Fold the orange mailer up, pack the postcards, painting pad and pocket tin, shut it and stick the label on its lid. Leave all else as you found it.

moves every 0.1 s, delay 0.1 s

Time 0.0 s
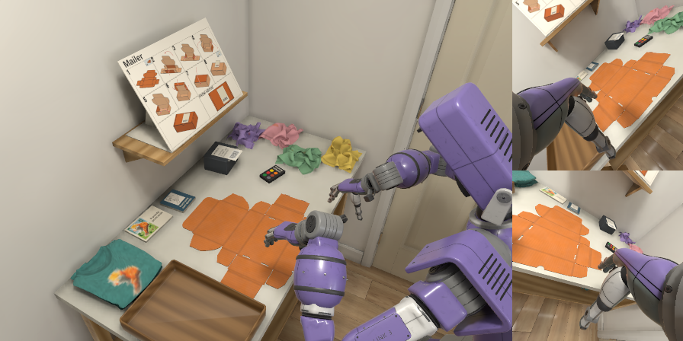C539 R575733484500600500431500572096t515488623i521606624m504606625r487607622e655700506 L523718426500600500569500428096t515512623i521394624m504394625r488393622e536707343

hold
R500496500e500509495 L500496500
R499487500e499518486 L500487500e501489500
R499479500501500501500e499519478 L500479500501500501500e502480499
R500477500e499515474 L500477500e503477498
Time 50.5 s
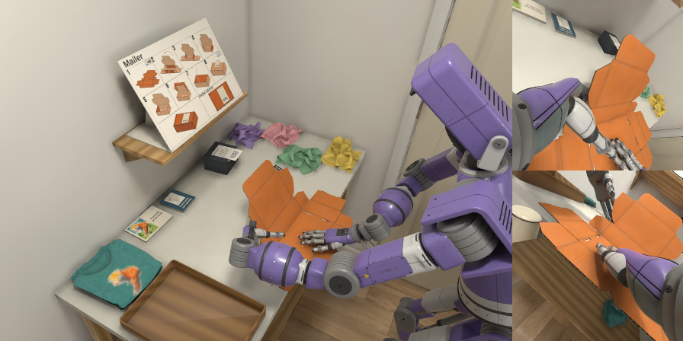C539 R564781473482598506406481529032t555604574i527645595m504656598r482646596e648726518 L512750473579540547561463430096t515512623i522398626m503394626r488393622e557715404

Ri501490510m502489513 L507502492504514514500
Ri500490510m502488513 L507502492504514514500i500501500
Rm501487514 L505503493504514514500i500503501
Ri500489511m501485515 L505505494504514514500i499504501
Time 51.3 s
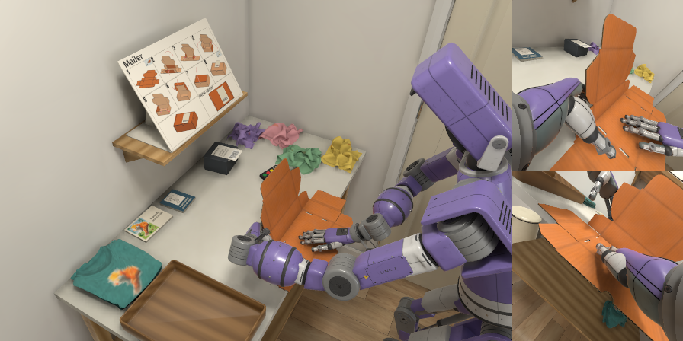C539 R564781473481598506406480529030t555604574i527643597m504655600r482644598e648726518 L516752467571566525538494408096t515512623i521393623m503394626r488393622e556715402

Ri500491509m502485515 L503507494504514514500
L503506494504514514500
Rr501490509 L503506495503514514500i500506502
Rm501484515 L503507496503514514500i500507502
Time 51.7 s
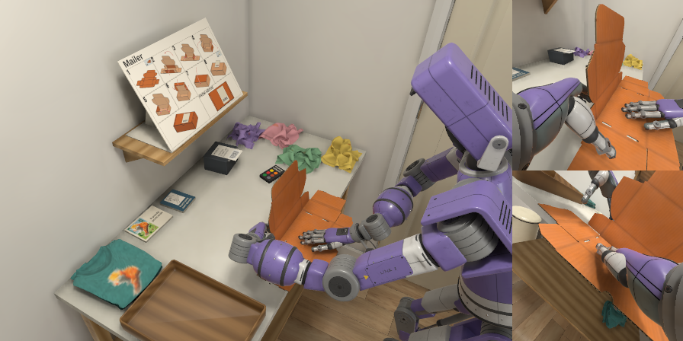C539 R564781473481598506406480529030t555604574i527643598m504655601r482644598e648726518 L517755465559579517520506402096t515512623i521394624m503394626r488393622e556715402

Ri500492509 L503507496503514514500i501508502
Ri500492508m502483515r501491509 L502506496503514514500i501508502
L502506496503514514500i501508502
Rm502483516 L502507496503514514500i501508502
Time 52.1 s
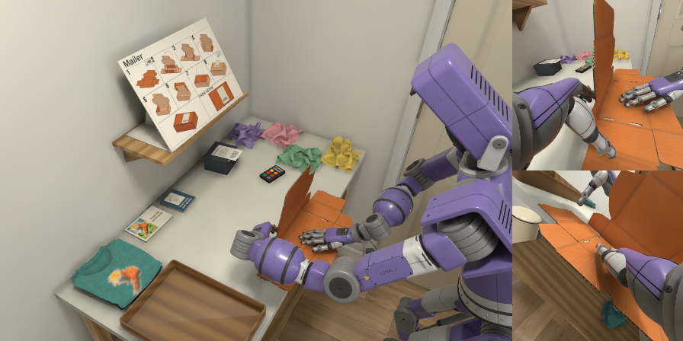C539 R564780473481598506406480529030t555604574i527643598m504654601r482644598e648726518 L517757464545589511499513401096t515512623i521396624m503394626r488393622e557715401

L502507496504514514500i501509502
L502506497504513514500i501509502
Rr501492509 L502506498503514514500i501509502
Ri500493507m502482517 L502506499503514514500i501509502
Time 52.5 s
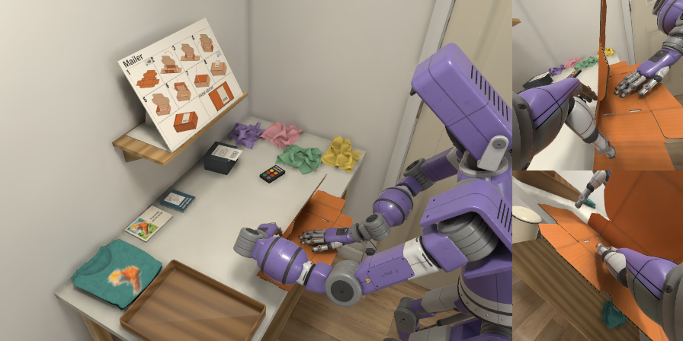C539 R564781473481598506406480529030t555604574i527643598m504655600r482644598e648726518 L518759463527596510478517404096t515512623i521401625m503394626r488393622e558717399

L502505499503513514500
L503506499503513513500
Rm501481517r500493507 L505508498502511511500i500505501
L510513495501507507500
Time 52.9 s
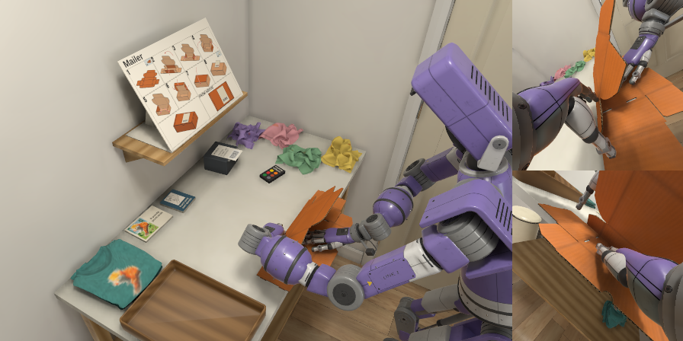C539 R564781473481598506406480529030t555604574i527643597m504655600r482645598e648726518 L518760463511599512457515411096t515512623i521405627m503394626r488393622e559718397

Rm501480518 L513516493
Rr501493507 L510514494499501501500i501503501
Rm502480518 Li503503501
Ri501494506 Li506503501
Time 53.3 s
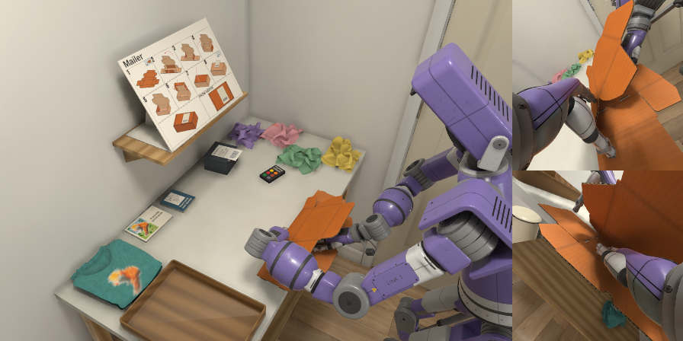C539 R564780473481598506406480529030t555604574i526643598m504654601r482644598e648726518 L521762461506599515454516413096t515512623i516404626m503394626r488393622e562722393

Li507504501
Rm502479518 Li508504501
Rm502479519 Li508504502
Rr501493506 Li508505502
Li509502501
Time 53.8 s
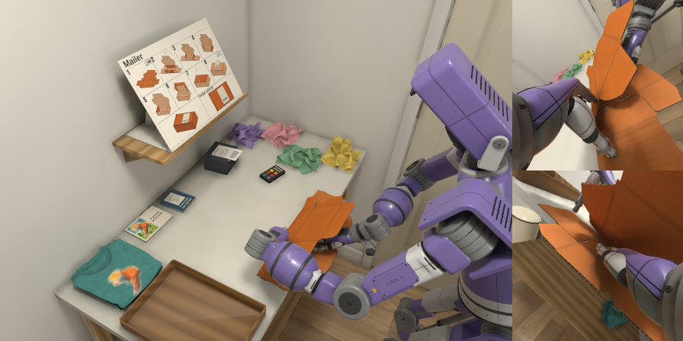C539 R564781473481598506406480529030t555604574i527643597m504654601r482644598e648726518 L521762461506599515455516412096t515512623i516404627m503394626r488393622e563722393

Rm502478519 L505509500i510500500
Ri501494506 L497504503i509499500
Rm502477520 L487497508496501499500i509498500
Ri501495505 L479493509496497497500i509499500
